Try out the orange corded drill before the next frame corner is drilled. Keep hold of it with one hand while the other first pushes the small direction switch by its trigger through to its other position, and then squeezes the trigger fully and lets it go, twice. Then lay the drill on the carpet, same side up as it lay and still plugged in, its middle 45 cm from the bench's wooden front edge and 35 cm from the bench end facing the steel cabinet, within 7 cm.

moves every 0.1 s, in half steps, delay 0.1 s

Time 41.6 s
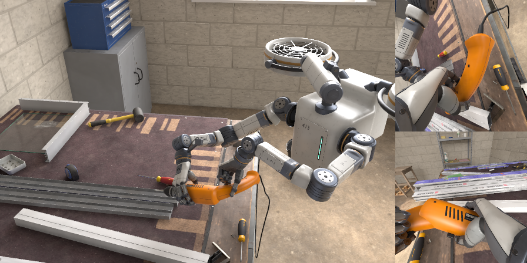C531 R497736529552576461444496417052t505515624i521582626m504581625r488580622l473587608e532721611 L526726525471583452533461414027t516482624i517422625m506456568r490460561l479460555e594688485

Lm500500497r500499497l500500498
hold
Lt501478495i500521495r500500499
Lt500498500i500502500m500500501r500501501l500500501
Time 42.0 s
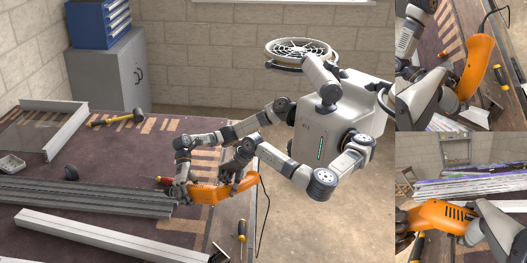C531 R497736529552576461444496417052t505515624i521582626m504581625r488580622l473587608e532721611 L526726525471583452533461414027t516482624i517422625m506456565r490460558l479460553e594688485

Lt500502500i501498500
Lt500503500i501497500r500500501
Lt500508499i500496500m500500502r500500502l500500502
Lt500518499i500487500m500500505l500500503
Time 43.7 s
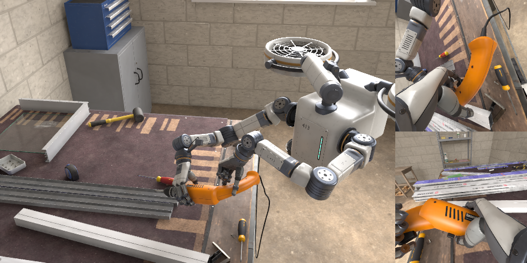C531 R497736529552576461444496417052t505515624i521582626m505581625r488581622l472588608e532721611 L526721527471583452533462414055t515501624i515406625m506456574r490460566l478461560e593686486

R499494509501502497500 L505432515
R495494523503508497500 L518430503
R491494543505516496500l501495501 L533436479
R485494564507522496500 L549452452e543474458
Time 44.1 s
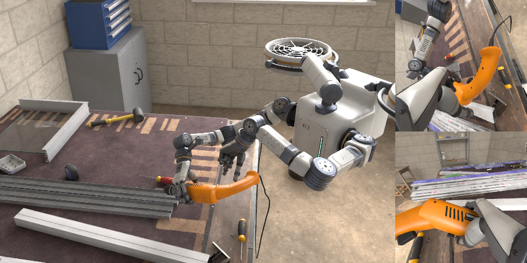C531 R496736534549577459439497421052t505515624i521583626m505581625r488581622l472587608e533722616 L529707527471583452533462414055t515501624i515406625m506456574r490460566l478461560e594679486

R483496582506528494500 L560462434e556486448
R482496590506532494500 L564468426e563496448
R481498595508534493500 L563472429
R479496595508534493500 L556474435
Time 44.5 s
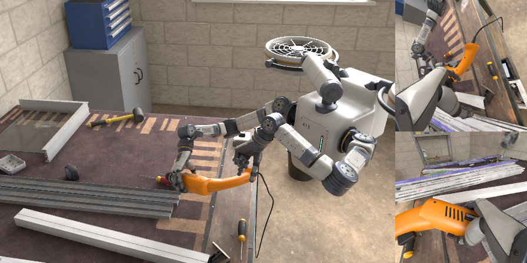C531 R491737552540578452422502437052t505515624i521583626m505581625r488581622l473587608e539721633 L543699512470583452533462413055t515501624i515406625m506456574r490460566l478461560e608677475

R478496594508534493500 L548480448
R478494594509534495500 L534486463
R480496593507534496500 L520492479
R482496597506536494500 L509494491
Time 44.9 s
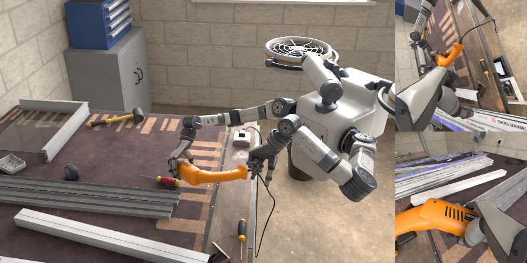C531 R486739573528581448409506460052t505515624i521583626m505581625r488581622l473587608e546716649 L550696503470583452533462413055t515501624i515406625m506456574r490460566l478461560e616677470

R482496597506534494500
R481496595507534496500t506539489l499495501
R484498596506534494500
R484498596506534494500
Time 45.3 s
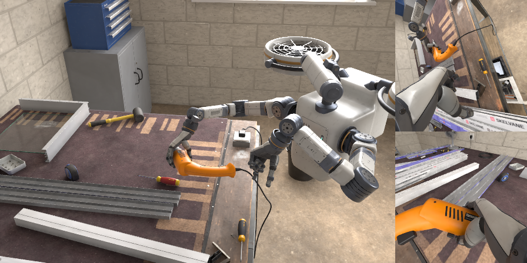C531 R481740593517583447402510486052t505515624i521583626m505581625r488581622l473586608e554711659 L551696503471583452533462414055t515501624i515406625m506456574r490460566l478461560e616677470

R483500601506536494500l499498501
R483500601507536496500
R485502602507536496500 L502500499
R487502601506536494500l500495501
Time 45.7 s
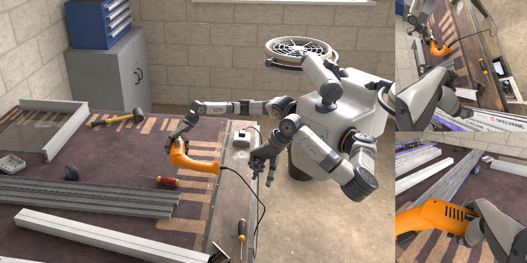C531 R477742615504586449402512513052t505516624i521583626m505581625r488581622l472588608e561714662 L551696503471583452533462414055t515501624i515406625m506456574r490460566l478461560e616677470

R487504601504534494500
R487504601505534496500
R488508603505536496500
R490506602505536496500l499498501
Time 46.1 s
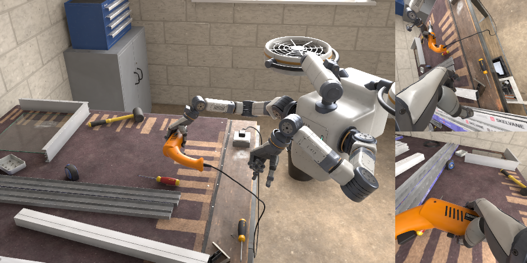C531 R474745634495588453407513535052t506515624i521583626m505581625r488581622l473586608e564716662 L551696503471583452533462414055t515501624i515406625m506456574r490460566l478461560e616677470

R492508602507536496500
R491508600507536496500
R491508600505534496500l500495501e501494502
R491508600506536498500e497490503
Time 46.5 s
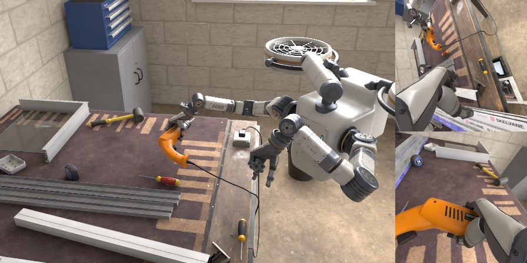C531 R471749660484591463422512562052t506516624i521583626m505581625r488581622l473588608e565716663 L551696503471583452533462414055t515501624i515406625m506456574r490460566l478461560e616677470

R492508597506536498500e492488501
R491506600506536498500e485482499
R492510595504534499500e478480497
R492518589504532499500l498496501e477480493
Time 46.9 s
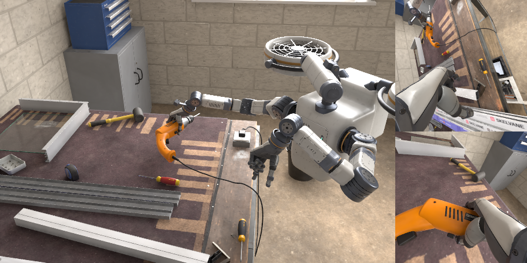C531 R469754682478594473441509580052t505515624i521583626m505581625r488581622l473587608e562712663 L551696503471583452533462414055t515501624i515406625m506456574r490460566l478461560e616677470

R493530568504526499500e475486489
R496542539502516499500e483498487
R499544515e487506487
R499536503498504501500e494510487
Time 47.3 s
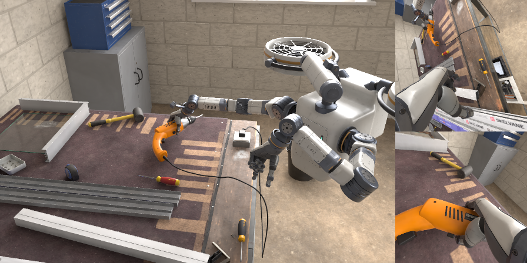C531 R467764692476595478450508586052t505515624i521583626m505581625r488581622l473587608e557712660 L551696503471583452533462414055t515501624i515406625m506456574r490460566l478461560e616677470

R500522500e497508491
R502514499e498506494
R502508499e499504496
R500502500e501502497
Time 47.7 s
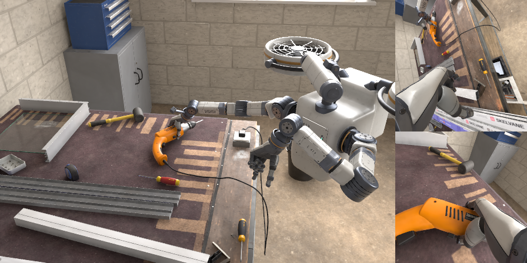C531 R467769692475594477451508587051t505516624i521583626m505581625r488581622l472587608e556714659 L551696503471583452533462414055t515501624i515406625m506456574r490460566l478461560e616677470

R500496500499502503500e503500501
Rl500498501e503500501
hold
hold
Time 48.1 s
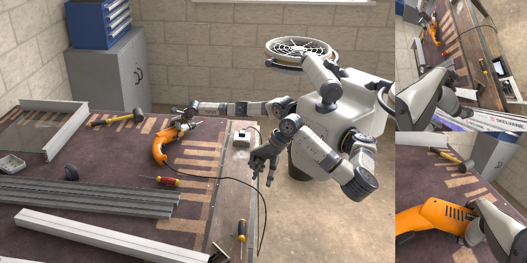C531 R467770692475594477451508587051t505516624i521583626m505581625r488581622l472588608e556714659 L551696503471583452533462414055t515501624i515406625m506456574r490460566l478461560e616677470

Rr500498500l500494502
hold
L501500497
hold
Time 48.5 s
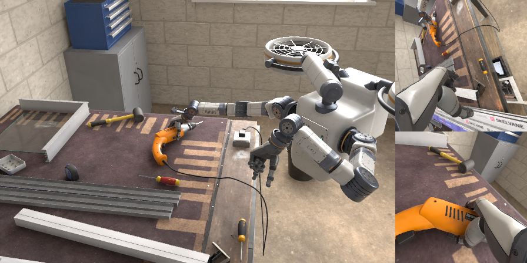C531 R467770692475594477451508587052t506515624i521583626m505581625r489581622l472588608e556714659 L551696503471583452533462414055t515501624i515406625m506456574r490460566l478461560e616677470

hold
hold
hold
R500500500t502520496i500491499m500497499r500499500l501498501
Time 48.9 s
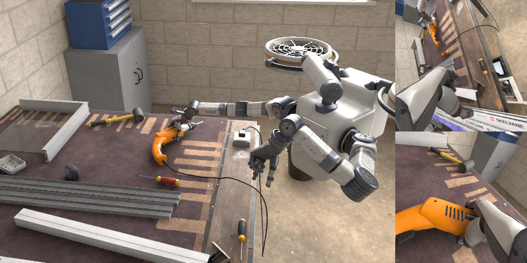C531 R467770692475594477451508587052t506515624i521583626m505581625r489581622l472587608e556714659 L551696503471583452533462414055t515501624i515406625m506456574r490460566l478461560e616677470

Rt499500500i500499500m500499500r500500501l500501500
Rt500498500i500502500m500502500r500503500l500501500
Rt500497500i500505500m500505500r500505500l500503500
Rt503490500i500511500m500511500r500510500l500506499
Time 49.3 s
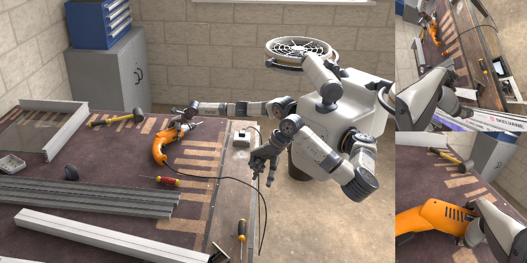C531 R467770692474594477451508587058t505511624i521584626m505583625r488582622l472589608e556714658 L551696503471583452533462414055t515501624i515406625m506456574r490460566l478461560e616677470

R500500500500500500500t508481499i500515500m500520499r500517500l501509497
Rt509484500i500510500m500513500r499514499l501507497
Rt506494501i500502500m499504500r499507499l500505498
Rm499497500r499500499l499501500
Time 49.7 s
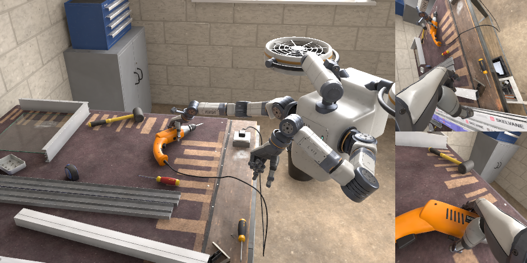C531 R467770692474594477451508587091t514493624i522598626m504600625r488599622l473599605e556714658 L551696503471583452533462414055t515501624i515406625m506456574r490460566l478461560e616677470

Rt501503501r500499500
Rl500499501
hold
R502494499
